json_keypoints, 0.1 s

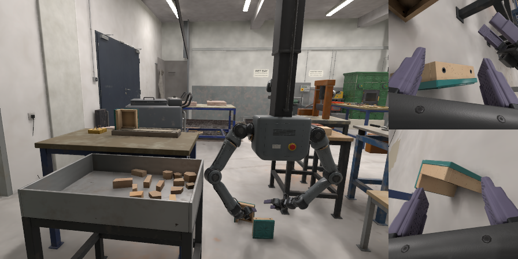R 266 -64 215, 68 58 -45, 21 -75 -63, 72. L 146 108 209, 67 -64 -38, -23 -66 71, 72. Base. Camera -1402 505 1141, 98 3 -18, 3 -100 1
{"right": {"points": [183.8, -133.6, 269.2, 255.6, -30.0, 244.2, 275.4, -98.7, 186.1]}, "left": {"points": [65.7, 184.9, 254.4, 135.1, 77.5, 241.6, 156.4, 138.7, 176.0]}, "base": [0.0, 0.0, 0.000]}

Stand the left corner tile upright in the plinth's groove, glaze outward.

{"right": {"points": [205.2, -116.1, 270.8, 265.5, -6.3, 242.0, 297.0, -75.9, 190.4]}, "left": {"points": [74.3, 184.8, 259.6, 130.2, 70.0, 244.7, 164.1, 131.3, 184.7]}, "base": [0.1, 0.2, 0.000]}
